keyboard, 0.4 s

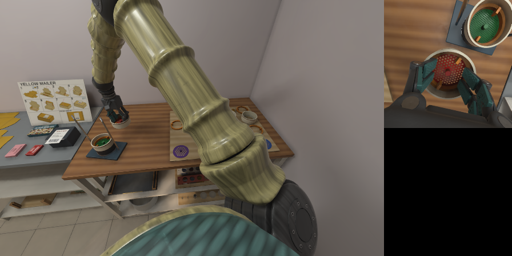R -429 524 643, 1 100 0, -99 1 13, 67. Base. Head -44 43. Camera 677, 0 68 73, 100 0 0

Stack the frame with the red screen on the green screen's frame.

> a63 f2 s39
